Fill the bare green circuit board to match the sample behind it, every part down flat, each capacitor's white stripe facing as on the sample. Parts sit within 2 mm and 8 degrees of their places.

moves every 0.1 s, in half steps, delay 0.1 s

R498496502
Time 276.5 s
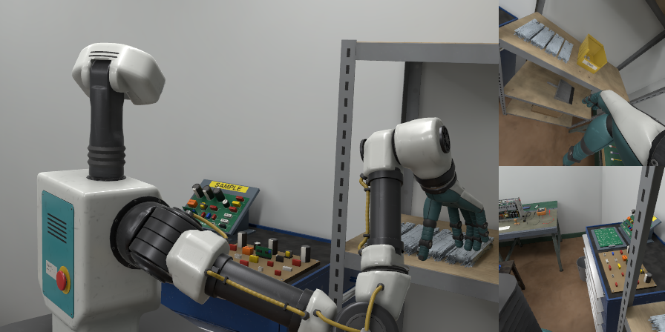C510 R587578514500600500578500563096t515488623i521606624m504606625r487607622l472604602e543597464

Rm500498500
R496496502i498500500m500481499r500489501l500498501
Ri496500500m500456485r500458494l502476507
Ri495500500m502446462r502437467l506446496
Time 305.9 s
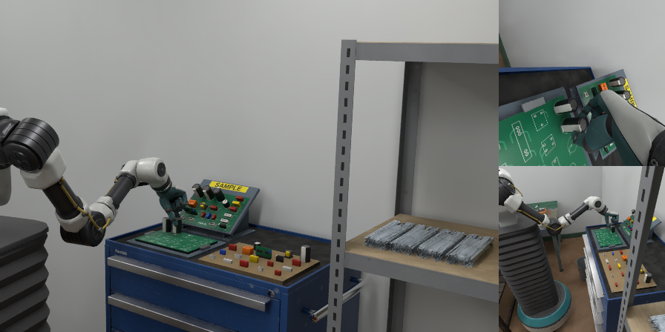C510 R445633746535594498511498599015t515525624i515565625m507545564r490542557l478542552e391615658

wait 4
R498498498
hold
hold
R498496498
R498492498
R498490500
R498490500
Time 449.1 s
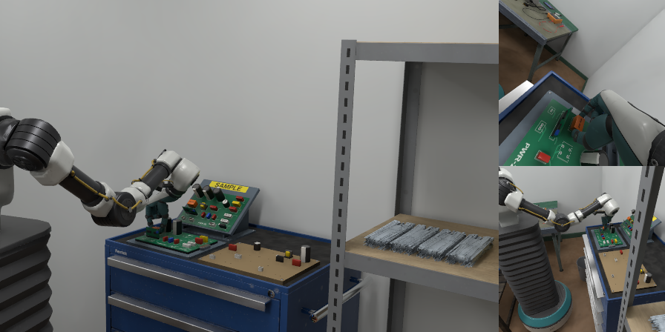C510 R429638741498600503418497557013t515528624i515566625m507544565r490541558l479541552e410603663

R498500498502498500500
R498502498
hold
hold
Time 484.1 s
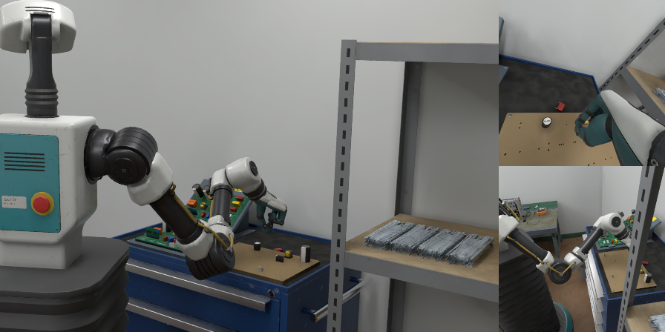C510 R518624696496598517590496543000t514538623i519549625m506544569r490541561l478540555e479616609

R498494500500498500500t500500499i500505501
R500490500498494498500t500491500i499514502m500500503r500500502l501499502
R500488504496488498500t500485501i498522502m500500505l501498503
R501490506496482496500t500486501i497523501m500500505r500500502
R501490510493476495500i498511498r500500502l500500502
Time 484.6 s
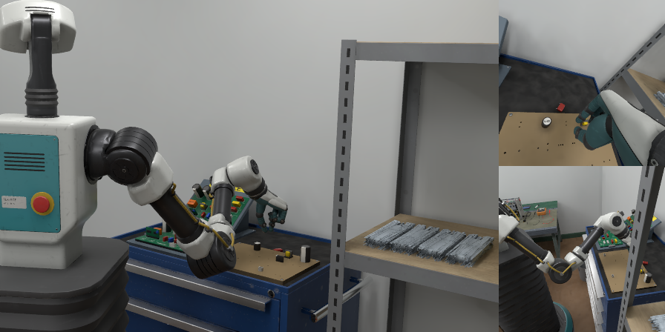C510 R518623697496599515587496549012t514527624i517564628m506544572r490541563l479539557e480615609

R504490514491470493500t501498500i499502498r500500502
R504492518489462491500r500500502
R504494520489456491500t500501501l500500501
R504494520489452489500t500502500i499499500r500499501
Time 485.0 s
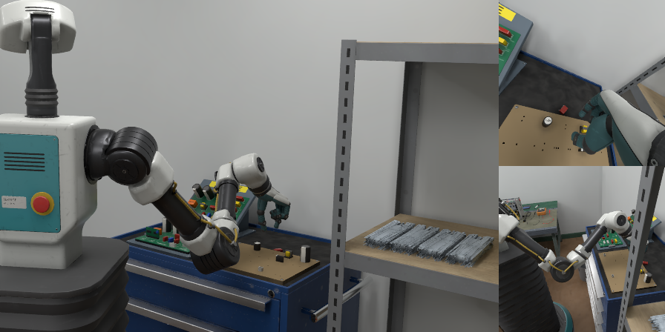C510 R520622700499600507573496568019t515523624i516570626m506544574r490541565l479539559e483612612

R504492520490450487500t500502500
R502494518492450485500
R502494518494452485500
R504496518494452485500
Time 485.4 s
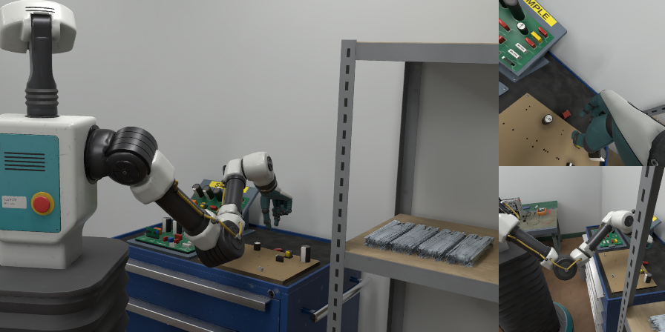C510 R521621705508600501540496592017t515525624i515569626m507544574r490540566l479539560e485609614

R504498518496450482500
R504500518496450482500
R502504518498450482500
R504506516500452484500
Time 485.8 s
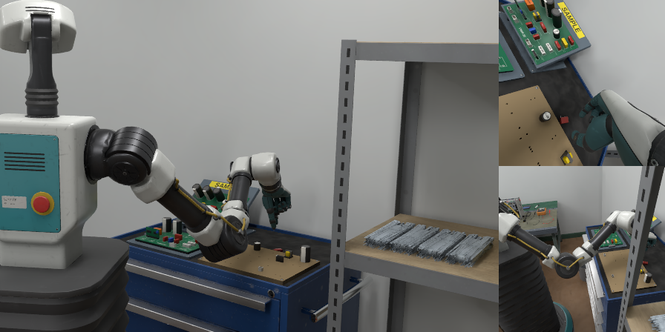C510 R523622708519598502509497600017t515525624i515569626m507544574r490540566l479539560e486606616

R504512514502452484500
R504520514504452483500
R504530514504454483500
R503540512504460485500
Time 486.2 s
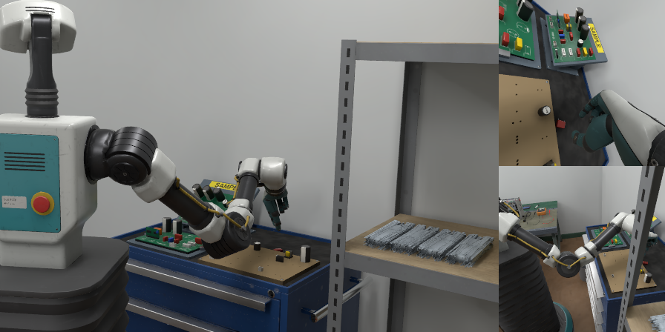C510 R525626712528595511475496597017t515525624i515569626m507544574r490540566l479539560e488605616

R503546508505466489500
R500548504503476494500t500501500
R498542500502488496500
R496530498
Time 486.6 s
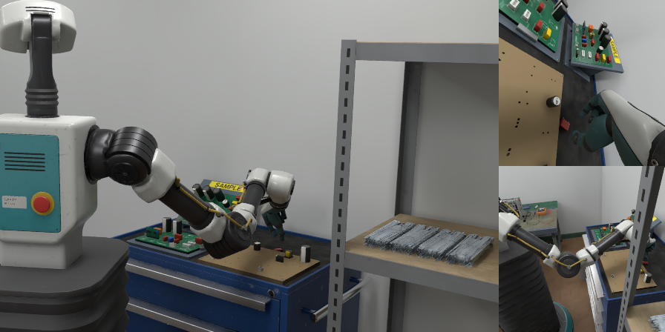C510 R526636715531593520454496589016t515525624i515569626m507544574r490540566l479539560e488605615

R498518498
R498508498
R498502498
hold
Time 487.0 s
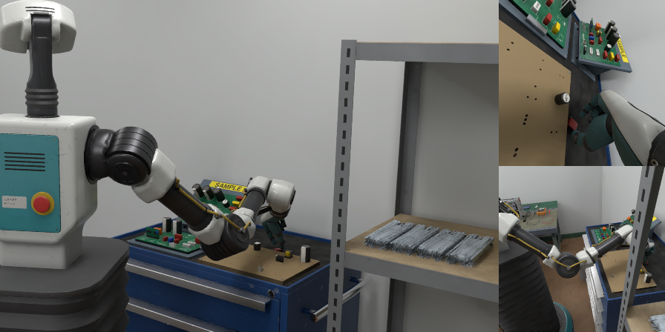C510 R526640715531593520454497589016t515526624i515569626m507544574r490540566l479539560e487606615

hold
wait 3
R498500498502498498500
R498504498
R498508496502500500500
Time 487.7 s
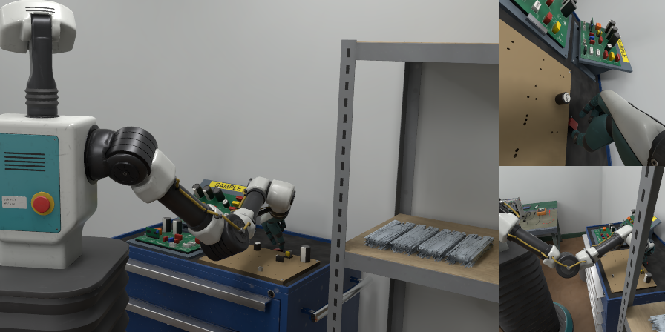C510 R526641715532592521453496588016t515526624i515569626m507544574r490540566l479539560e487606615

R498510496
R498508498
R498504498
R498500498
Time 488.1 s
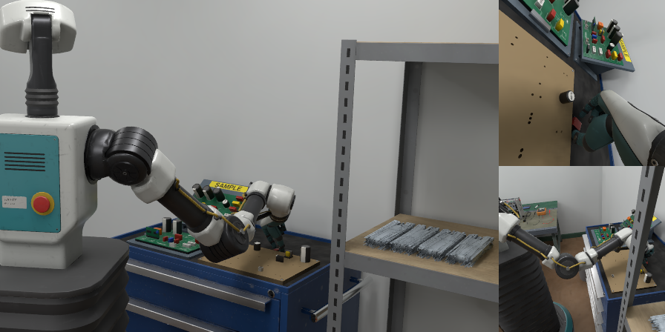C510 R526643715532592521453496588016t515526624i515569626m507544574r490540566l479539560e486607615

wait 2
Rt500500501
Rt500503501i500495500
Rt500504500
Rt500506500i500495500
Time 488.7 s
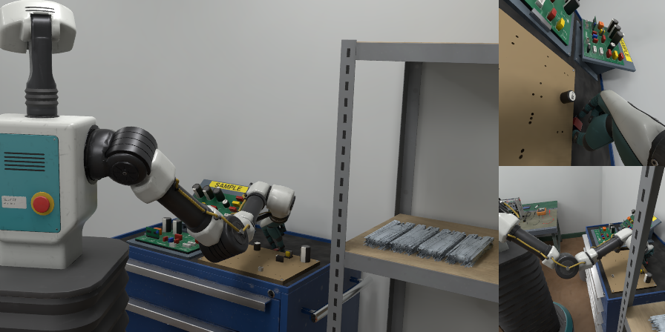C510 R526643715532592521453496588013t515527625i515567626m507544574r490540566l479539560e486607615

Rt501506500i501495500
R498498498t501505500i501495500
Rt501506500i501495500
Rt501504499i500497499
